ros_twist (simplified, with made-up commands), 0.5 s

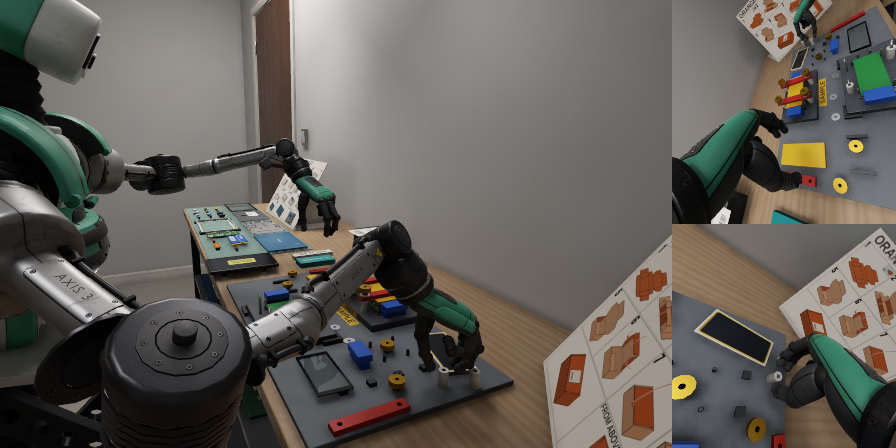R 593 -276 50, 1 -1 -100, 94 -33 1, 25, tips 15 27 124, 24 67 126, 6 67 125, -10 40 66, -21 39 60. L 579 228 148, 1 -1 -100, -50 87 -1, 65, tips 15 -7 124, 24 -87 125, 6 -87 125, -10 -40 66, -21 -39 60. Base. Camera 212 -714 400, 40 89 -23, 91 -41 1

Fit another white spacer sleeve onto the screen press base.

right_twist: {linear: {x: -0.001, y: 0.000, z: -0.024}, angular: {x: 0.00, y: 0.00, z: 0.00}}
right_gripper: {position: 0.008}
right_thumb: {thumb_x: 0.000, thumb_y: 0.010, thumb_z: 0.000}
right_index: {index_x: 0.000, index_y: -0.017, index_z: 0.000}
right_middle: {middle_x: 0.000, middle_y: -0.015, middle_z: 0.000}
right_ring: {ring_x: 0.000, ring_y: 0.000, ring_z: 0.000}
right_little: {little_x: 0.000, little_y: 0.000, little_z: 0.000}
left_twist: {linear: {x: 0.000, y: 0.000, z: 0.000}, angular: {x: 0.00, y: 0.00, z: 0.00}}
left_gripper: {position: 0.065}
left_thumb: {thumb_x: 0.000, thumb_y: 0.000, thumb_z: 0.000}
left_index: {index_x: 0.000, index_y: 0.000, index_z: 0.000}
left_middle: {middle_x: 0.000, middle_y: 0.000, middle_z: 0.000}
left_ring: {ring_x: 0.000, ring_y: 0.000, ring_z: 0.000}
left_little: {little_x: 0.000, little_y: 0.000, little_z: 0.000}
cmd_vel: {linear: {x: 0.000, y: 0.000}, angular: {z: 0.000}}
